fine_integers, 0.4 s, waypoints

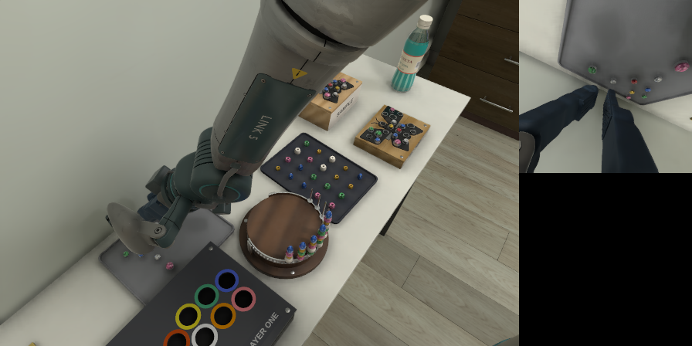R 719 -87 41, 64 3 -77, -5 100 0, 14. Base. Camera 410 145 565, 25 -58 -78, -92 -39 0
71946,-8725,4122,-569,24421,247,1400,0,0,0

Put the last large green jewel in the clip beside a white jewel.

70684,-10369,4574,-4529,22050,3106,1401,-9,-16,0
